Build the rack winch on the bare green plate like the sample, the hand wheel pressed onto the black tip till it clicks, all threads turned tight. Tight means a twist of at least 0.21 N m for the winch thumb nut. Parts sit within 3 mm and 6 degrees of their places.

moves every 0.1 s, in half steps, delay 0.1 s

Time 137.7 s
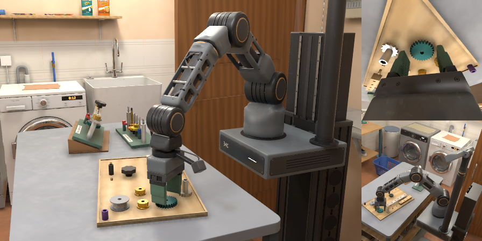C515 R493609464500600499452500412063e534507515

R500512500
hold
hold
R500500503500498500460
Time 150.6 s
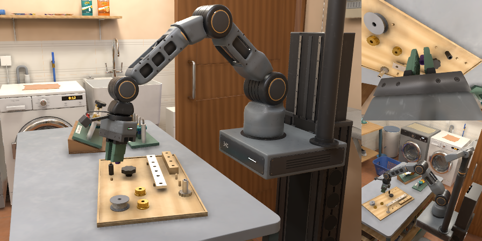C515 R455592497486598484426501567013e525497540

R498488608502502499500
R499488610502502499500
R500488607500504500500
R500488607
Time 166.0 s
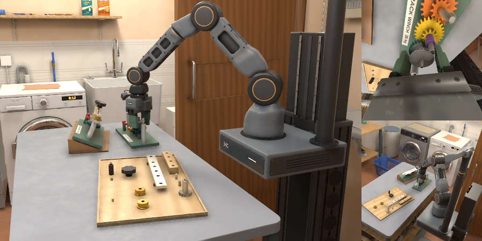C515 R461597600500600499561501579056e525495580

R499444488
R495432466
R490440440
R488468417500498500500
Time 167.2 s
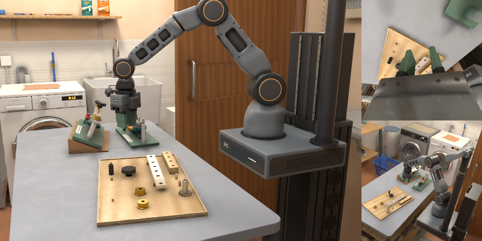C515 R454587549500600500558500581028e525493558

R486516401500496500500
R486516401
R486520401500498500500
R486526404
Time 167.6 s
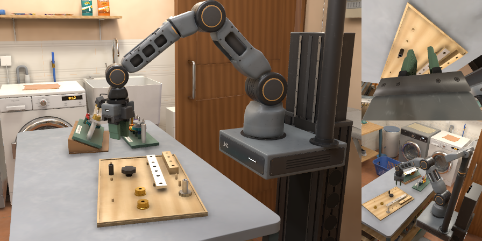C515 R451590529500600500557499582028e520499548

R488532420497498500500
R491538442
R495536464498498501500
R498526484
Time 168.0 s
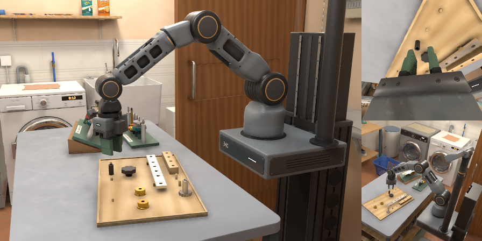C515 R449599513501600500556500583028e516506541

R499514496
hold
hold
hold
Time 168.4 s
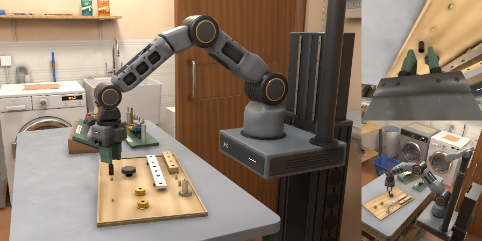C515 R449600512500600500555500583028e515507540

R498512501
R498524501
R498524501
R500520500
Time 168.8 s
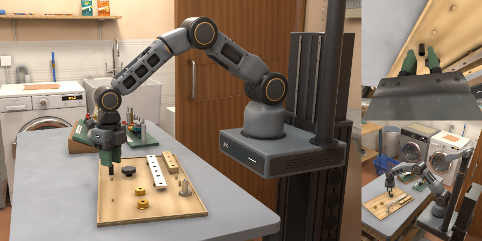C515 R449605512500600500555500583028e514509540

R500516500
R500516500
R500510500
R500504500
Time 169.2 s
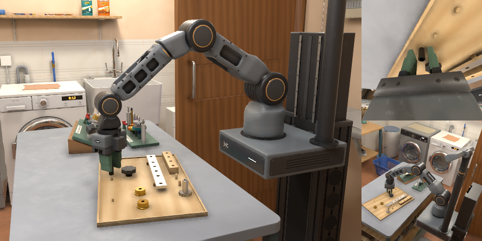C515 R448608512500600500555500583028e513511539

hold
R500500500500500500473
hold
hold
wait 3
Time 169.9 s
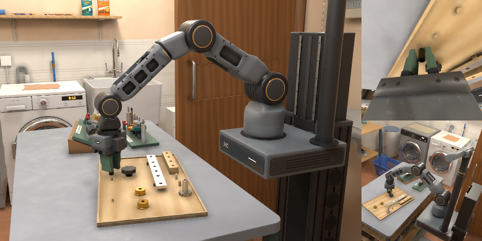C515 R448608512500600500555500583014e513511539

hold
hold
R500488500
R501466502
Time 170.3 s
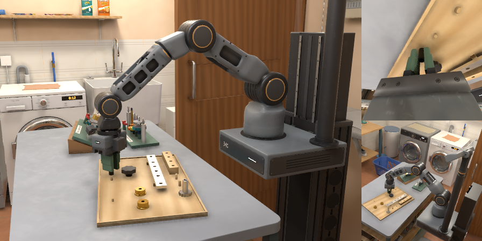C515 R448607512500600500555500583014e513510539

R503448520500496500500
R502442553500492500500
R503450578500488500500
R504464592502484499500
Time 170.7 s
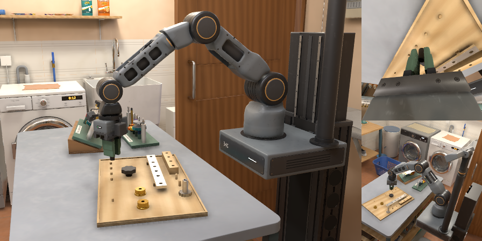C515 R449595522500600499551501586014e518502546

R506476598502482499500
R505482601500484500500
R506482602500484500500
R505484601502482499500
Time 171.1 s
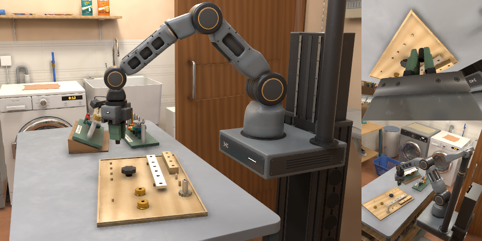C515 R450591545500600499539501592014e521497556

R504484599502482499500
R505484601500484500500
R505484601500484500500
R505482601502482499500
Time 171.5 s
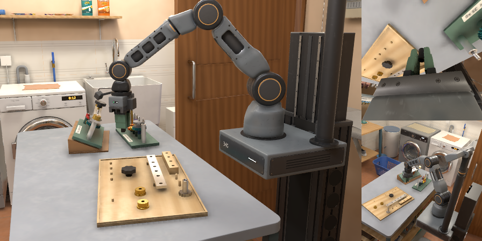C515 R451587567500600499526501596014e523494566

R504484599502484499500
R505484601501484502500
R505484601501482502500
R506482598500482500500
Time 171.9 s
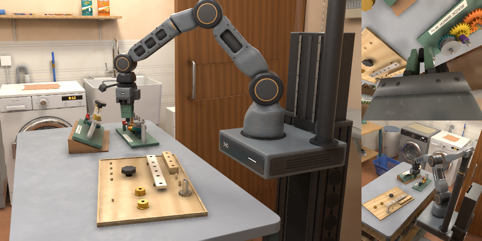C515 R452583589500600499513501599014e525494575

R505484601502484499500
R505484601502484499500
R505490591500486500500
R503500575500488500500
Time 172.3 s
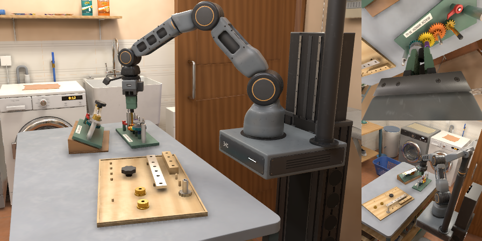C515 R453580613500600499500501600014e525496583

R503508550500490500500
R501512524
R502510509
R500504503
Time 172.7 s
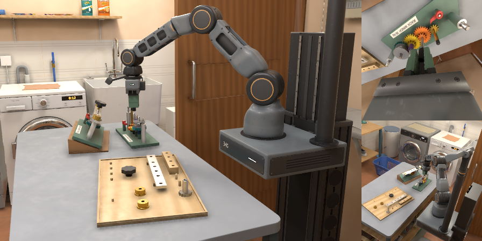C515 R454582618500600499497501600014e524498587

hold
hold
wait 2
R500504500501500502500
R499506498
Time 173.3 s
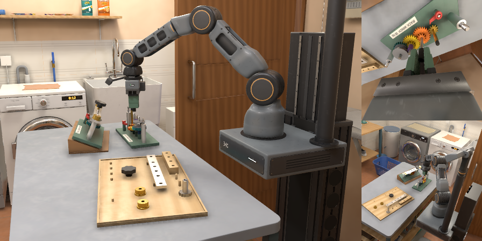C515 R453583618499600499497501600014e524498587

R499510498
R500514500
R500518500
R500524500
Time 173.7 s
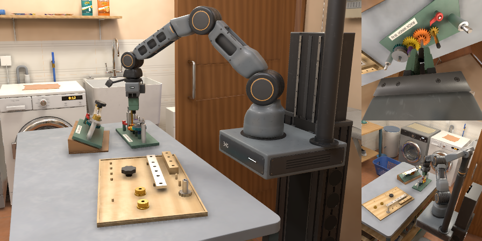C515 R453585618499600499497500600014e523499587

R502540499
R500548500
R500540500
R500524500
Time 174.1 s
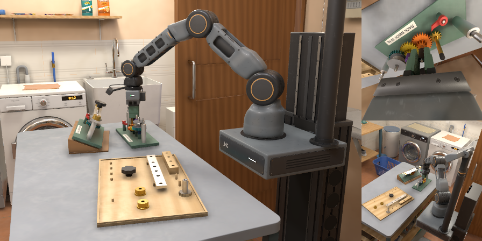C515 R453595618500600499497501600014e520502588

R502512499
R500506500
hold
hold
